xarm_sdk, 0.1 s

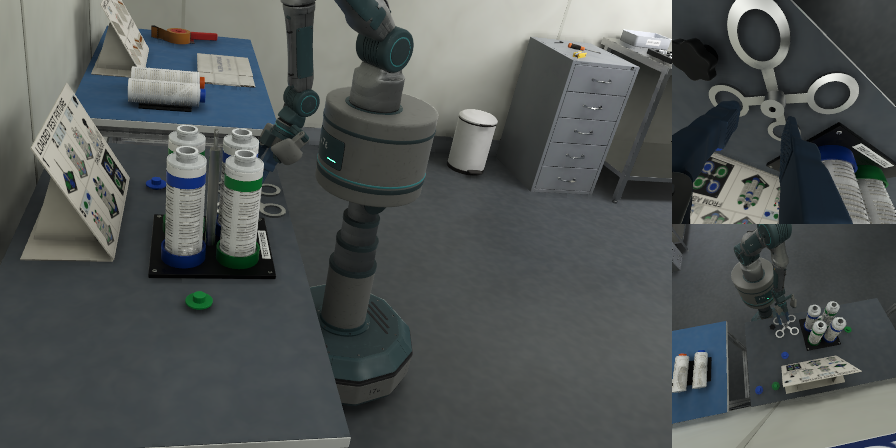R 422 77 831, 43 2 -90, -5 100 -1, 54. Base. Camera 1080 1515 1584, -48 -74 -48, -87 47 15
arm.set_servo_cartesian([421.6, 77.3, 831.1, -179.7, 25.5, -177.0])
arm.set_gripper_position(506)
base.move(0.0, 0.0, 0.0)

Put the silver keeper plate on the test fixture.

arm.set_servo_cartesian([426.2, 78.6, 822.3, -179.7, 25.5, -177.0])
base.move(0.0, -0.1, 0.0)
